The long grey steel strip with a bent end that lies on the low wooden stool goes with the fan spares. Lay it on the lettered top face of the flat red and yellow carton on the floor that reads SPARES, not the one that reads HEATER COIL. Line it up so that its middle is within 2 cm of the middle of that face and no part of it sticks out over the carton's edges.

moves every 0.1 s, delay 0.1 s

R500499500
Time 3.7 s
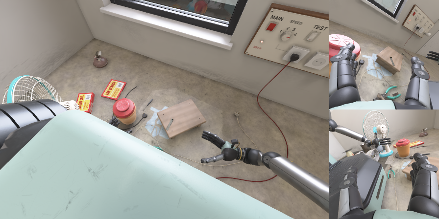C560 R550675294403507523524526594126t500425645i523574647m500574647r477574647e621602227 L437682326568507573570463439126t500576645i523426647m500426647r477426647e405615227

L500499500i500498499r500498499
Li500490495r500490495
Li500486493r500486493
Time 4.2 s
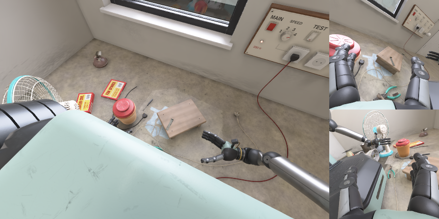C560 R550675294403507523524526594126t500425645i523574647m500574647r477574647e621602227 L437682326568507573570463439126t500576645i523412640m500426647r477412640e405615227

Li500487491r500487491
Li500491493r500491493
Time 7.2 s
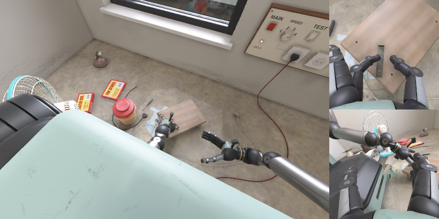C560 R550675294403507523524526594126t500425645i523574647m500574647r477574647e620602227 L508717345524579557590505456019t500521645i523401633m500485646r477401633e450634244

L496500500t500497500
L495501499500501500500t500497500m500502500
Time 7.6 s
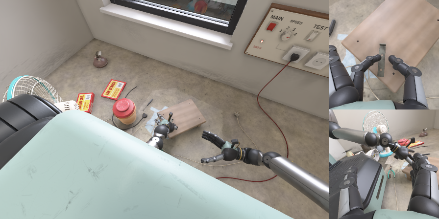C560 R550675294403507523524526594126t500425645i523574647m500574647r477574647e620602227 L507717345524579557589505455014t500519644i523398630m500487646r477398630e449634244

L495501499t500498500m500501500
L495502499t500502502m500491503
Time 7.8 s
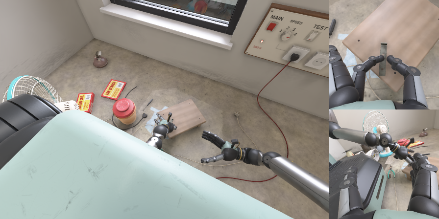C560 R550675294403507523524526594126t500425645i523574647m500574647r477574647e620602227 L506717345525579557589505455007t500516643i523398630m500491644r477398630e449634244

L495503499t500501501i500498498m500495502r500498498
L497504499i500497497r500497497
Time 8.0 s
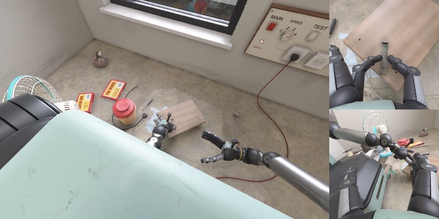C560 R550675294403507523524526594126t500425645i523574647m500574647r477574647e620602227 L505718345525579557589505455012t500517644i523400631m500487646r477400631e448634244

L499504499
L500504500
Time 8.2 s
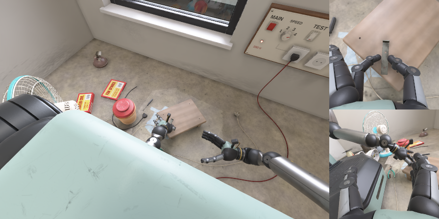C560 R550675294403507523524526594126t500425645i523574647m500574647r477574647e620602227 L504719345525579557589505455014t500517645i523400631m500485647r477400631e448634244

L500505500
L500505500
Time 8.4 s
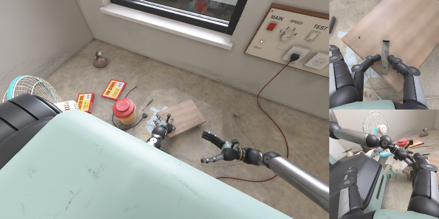C560 R550675294403507523524526594126t500425645i523574647m500574647r477574647e620602227 L504720345525578557589505455014t500517644i523400631m500485647r477400631e448634244

L499499500
hold
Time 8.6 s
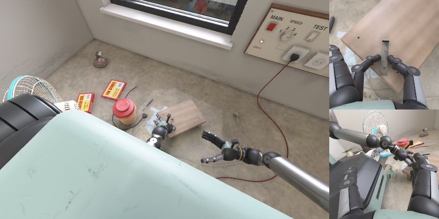C560 R550675295403507523524525594126t500425645i523574647m500574647r477574647e620602227 L505720345525578557589504455013t500516644i523400631m500485647r477400631e448634244

Lt500501501
hold
hold
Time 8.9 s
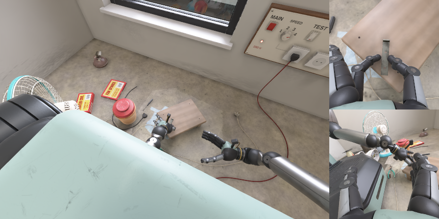C560 R550675294403507523524526594126t500425645i523574647m500574647r477574647e620602227 L504720345525579557589505455014t500517645i523400631m500485647r477400631e448634244

hold
Lt500498500i500498498m500502500r500498498
Lt500495500m500505500
Lt500495500m500505500
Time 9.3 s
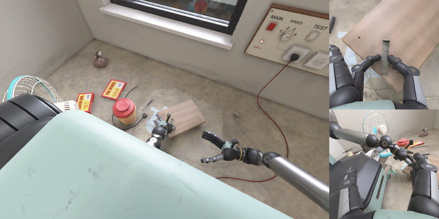C560 R550675294403507523524526594126t500425645i523574647m500574647r477574647e620602227 L504720345525579557589505455011t500516645i523400632m500487647r477400632e448634244

Lt500495500m500506500
Lt500495500i500497497m500506500
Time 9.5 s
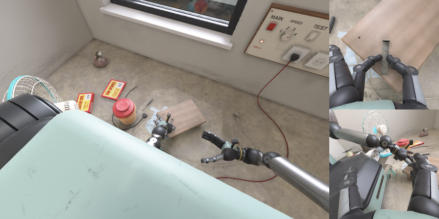C560 R550675294403507523524526594126t500425645i523574647m500574647r477574647e620602227 L504720345525579557589505455006t500513645i523401632m500489647r477400632e448634244

Lt500495500m500506500
Lt500495500
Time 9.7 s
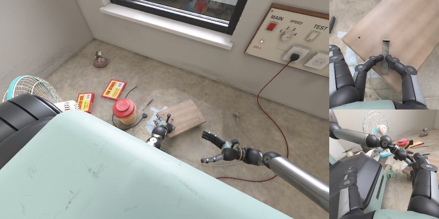C560 R550675294403507523524526594126t500425645i523574647m500574647r477574647e620602227 L504720345525579557589505455000t500511645i523401632m500493647r477401632e448634244

Lt500496498i500497497m500507496
Lt500487493i500499499m500521488r500500499
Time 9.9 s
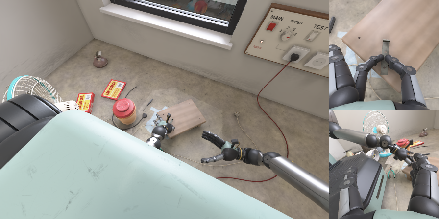C560 R550675294403507523524526594126t500425645i523574647m500574647r477574647e620602227 L504720345525579557589505455000t500510646i523401632m500492648r477401632e448634244

Lt500479488i500502502m500532479r500503502
Lt500482490i500505504m500528483r500506504
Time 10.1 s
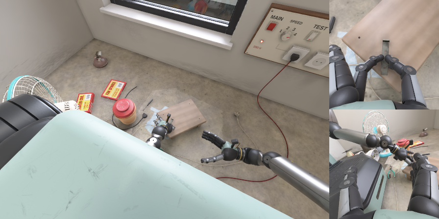C560 R550675294403507523524526594126t500425645i523574647m500574647r477574647e620602227 L504720345525579557589505455000t500510645i523402633m500493647r477402633e448634244

Lt500488494i500507505m500519490r500506504
Lt500489495m500518491r500503502
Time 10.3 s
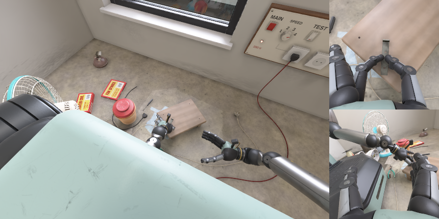C560 R550675294403507523524526594126t500425645i523574647m500574647r477574647e620602227 L504720345525579557589505455000t500510645i523406637m500493647r477410639e448634244

Li500505504
Li500506504r500498499
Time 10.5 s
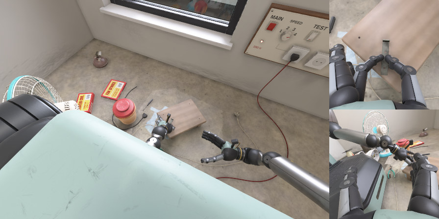C560 R550675294403507523524526594126t500425645i523574647m500574647r477574647e620602227 L504720345525579557589505455000t500510645i523409639m500493647r477413641e448634244

L499498500
L499491500
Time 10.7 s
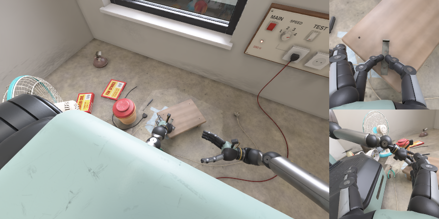C560 R550675294403507523524526594126t500425645i523574647m500574647r477574647e620602227 L504720345525579557589505455000t500510645i523412641m500493647r477413641e448634244

L497482502
L492471507
